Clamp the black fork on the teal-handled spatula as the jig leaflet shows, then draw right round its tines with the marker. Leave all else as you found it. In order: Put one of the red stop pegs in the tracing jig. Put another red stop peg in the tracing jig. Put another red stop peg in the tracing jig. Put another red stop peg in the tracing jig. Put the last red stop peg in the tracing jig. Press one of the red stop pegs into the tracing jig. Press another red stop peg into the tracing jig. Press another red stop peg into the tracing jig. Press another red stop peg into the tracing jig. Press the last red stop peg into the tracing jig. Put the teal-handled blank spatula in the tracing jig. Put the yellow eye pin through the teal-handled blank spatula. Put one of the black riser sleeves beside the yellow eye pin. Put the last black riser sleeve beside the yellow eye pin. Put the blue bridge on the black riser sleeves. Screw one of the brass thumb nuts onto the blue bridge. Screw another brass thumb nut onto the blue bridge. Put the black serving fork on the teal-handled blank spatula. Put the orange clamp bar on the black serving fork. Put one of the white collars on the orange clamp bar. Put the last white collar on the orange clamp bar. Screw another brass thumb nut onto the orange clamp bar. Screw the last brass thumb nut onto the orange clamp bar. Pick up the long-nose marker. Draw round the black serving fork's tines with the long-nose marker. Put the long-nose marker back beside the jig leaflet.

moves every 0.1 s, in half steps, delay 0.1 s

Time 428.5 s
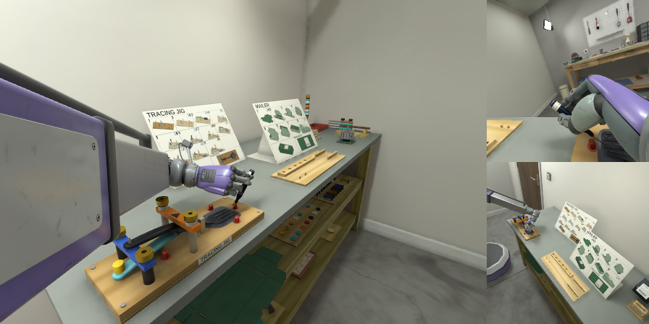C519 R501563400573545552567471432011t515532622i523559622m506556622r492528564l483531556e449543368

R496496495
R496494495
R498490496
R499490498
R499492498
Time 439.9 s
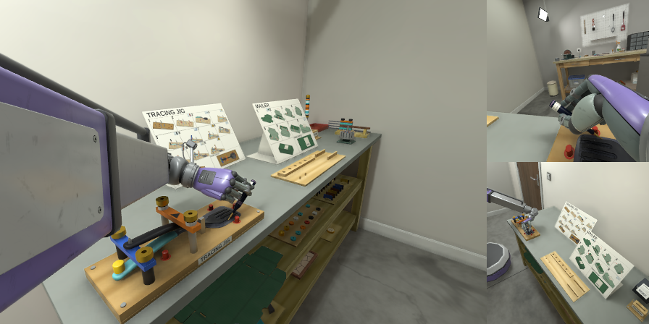C519 R501566390570559540565470430011t514532622i523559622m506557623r492528564l483531556e451539364

R487500486
R488498488
R491498489
R496498491
R501498493t501515495
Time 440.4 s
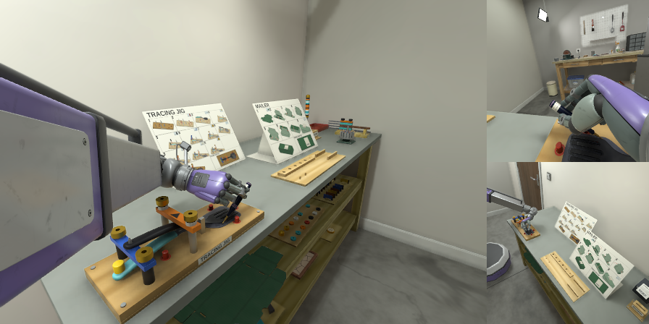C519 R498566387570559540565470431011t514532622i523559622m506557623r492528564l483531556e448539361

R499496494
R498492496
R499490498
R499490498
hold
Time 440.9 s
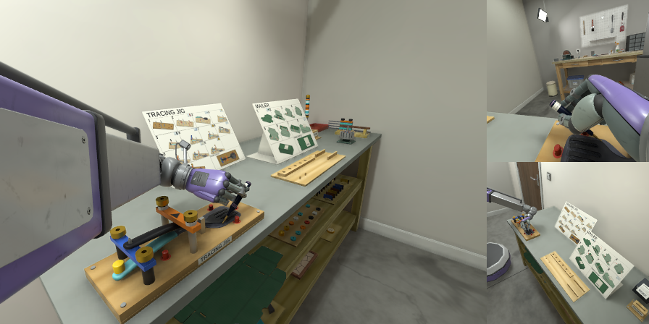C519 R498565386570559540565470431011t515532622i523559622m506556623r492528564l483531556e448538360

R499496498
hold
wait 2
R499486498500498500500
R499470498499492503500
R497450497498474505500
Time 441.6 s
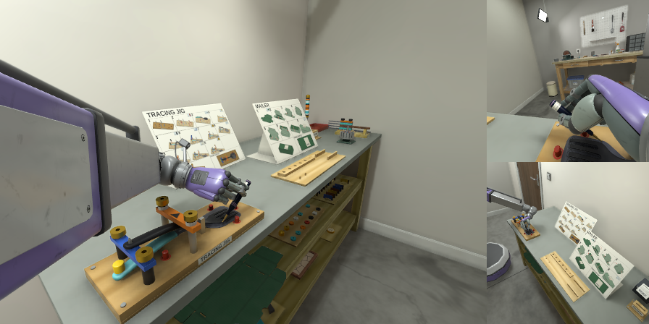C519 R498563386570559540566470431011t515532622i523559622m506556623r492528564l483531556e448537359

R491436495495456509500
R473440492491442510500
R454450494489434509500
R442456497489432509500
R440462498488434507500
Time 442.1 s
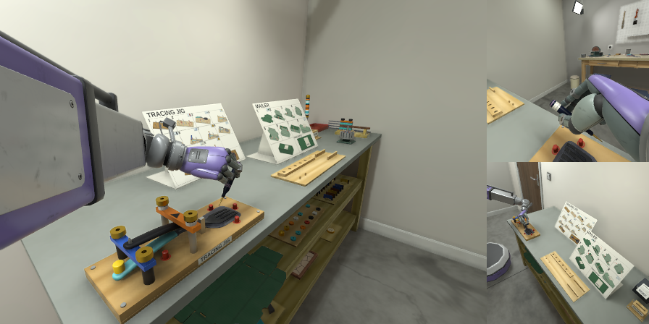C519 R491550386544567560590473465011t515532622i523559622m506556623r492528564l483531556e449521339

R449468499492448506500
R464478498495466504500
R480488500498482501500
hold
hold
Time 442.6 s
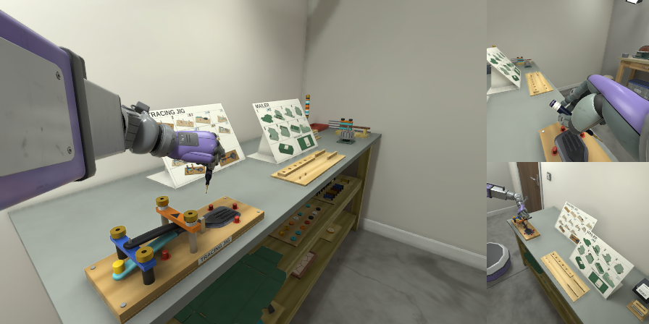C519 R479543387515573567597475505011t515532622i523559622m506556623r492528564l483531556e450511325

hold
hold
hold
R500500500
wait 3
B500498500
B499492500
B497483500
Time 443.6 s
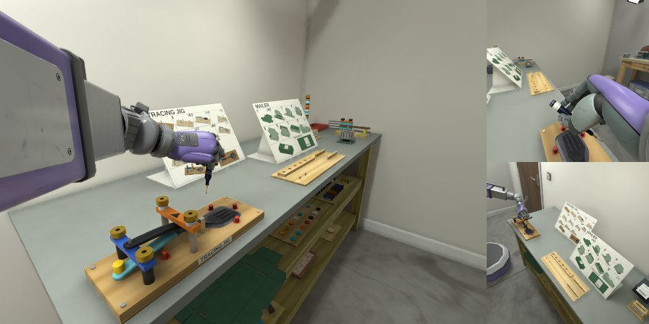C519 R479544387515573567597475505011t515532622i523559622m506556623r492528564l483531556e450511325

B496473500
B494464500
B493457500
B492450500
B492444500
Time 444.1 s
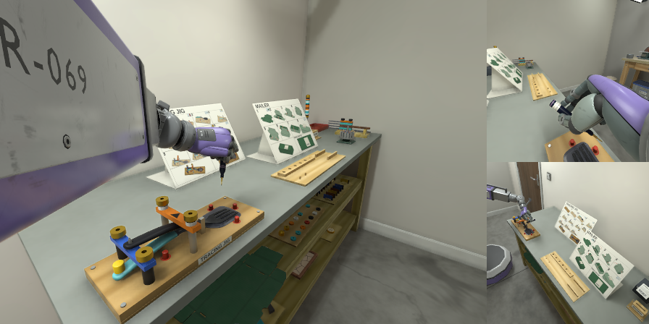C519 R488544400515573567597475505011t515532622i523559622m506556623r492528564l483531556e460511338

B491440500
B490436500
B489432500
B490432500
B490433500
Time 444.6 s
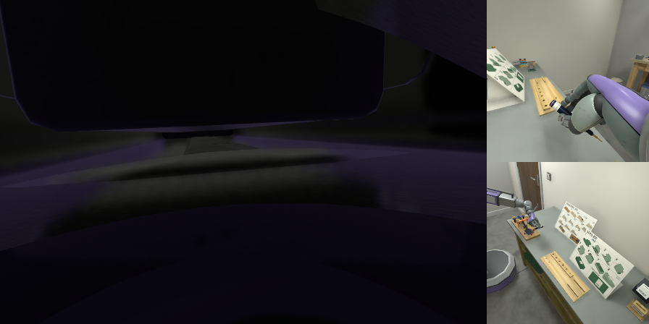C519 R508544427515573567597475505011t515532622i523559622m506556623r492528564l483531556e479511365

B490435500
B490437500
B491442500
B492447500
B493453500
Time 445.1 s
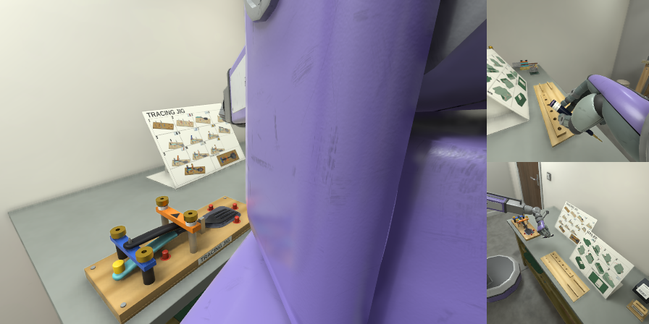C519 R528544455515573567597476505011t515532622i523559622m506556623r492528564l483531556e499511393

B494461500
B495469500
B496478500
B498488500
hold
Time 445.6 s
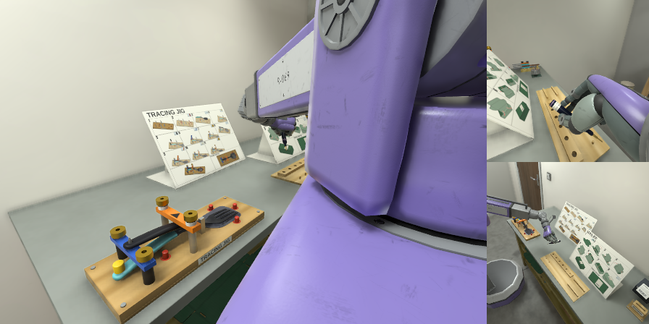C519 R540544471515573567597476505011t515532622i523559622m506556623r492528564l483531556e511511409

hold
hold
hold
R487502501498488501500
R471506504494474501500
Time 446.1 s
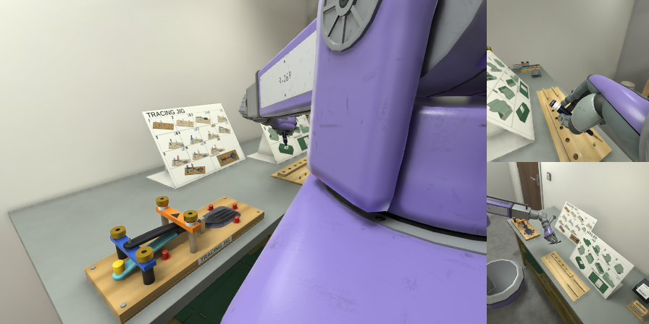C519 R540544472515573567597475505011t515532622i523559622m506556623r492528564l483531556e512511410

R455512507489454500500
R443516510486438502500
R438516512485430500500
R438514512484428498500
R441514511485430496500
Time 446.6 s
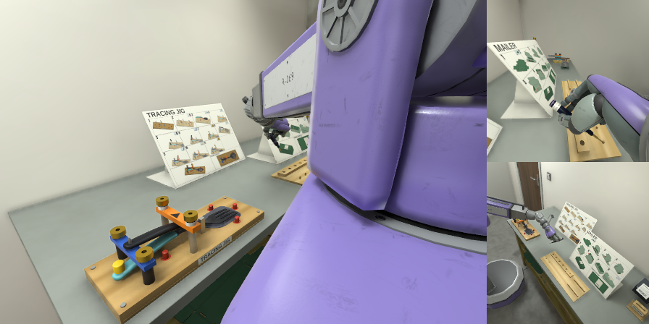C519 R527548474487580559585479548011t515532622i523559622m506556623r492528564l483531556e516511405

R444512512487430495500
R445512514488430492500
R446510515488430492500
R441512515489428490500
R440512513491426489500
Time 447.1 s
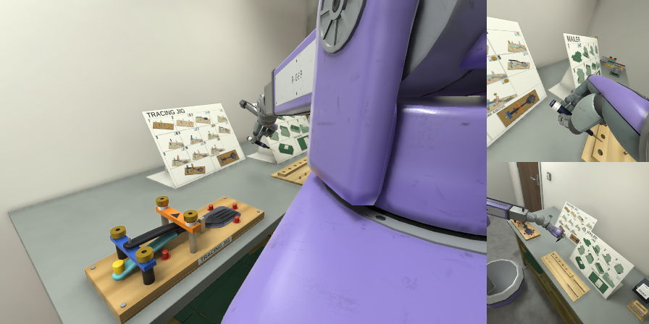C519 R511552477463588530538484591011t515532622i523559622m506556623r492528564l483531556e524510411

R438512514493426488500
R437514515494426487500
R438524514496426486500
R444534512498426486500
R456546509501426487500
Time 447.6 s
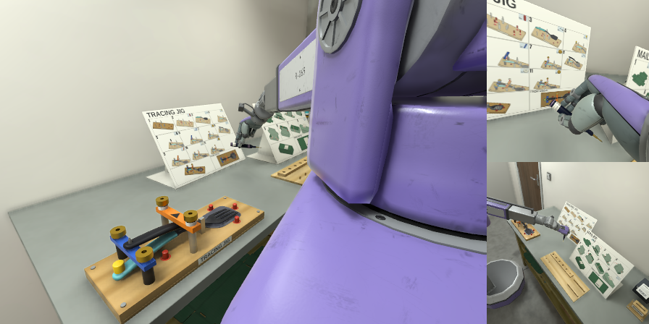C519 R495558480466594499472490595011t515532622i523559622m506556623r492528564l483531556e525510430

R466558506502426486500
R477566503504432485500
R487568499505438487500
R493556499503456492500
R497536499501478497500
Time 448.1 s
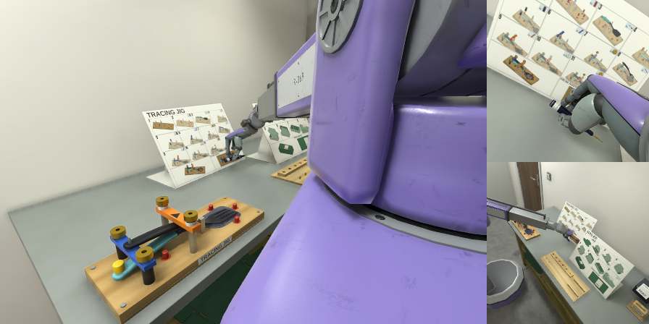C519 R488574481485598486420496560011t515532622i523559622m506556623r492528564l483531556e522521450

R499518498
R501506497
hold
R500498500
hold
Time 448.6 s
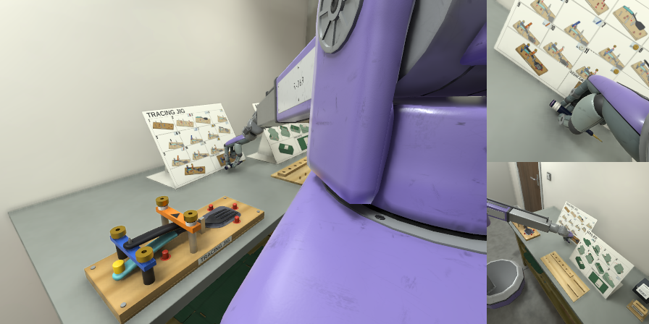C519 R487579481487598485414497552011t515532622i523559622m506556623r492528564l483531556e522526453

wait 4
R499506498498498501500
R499516498497496503500
R501518497497496503500
R501514497
R501510497498500501500
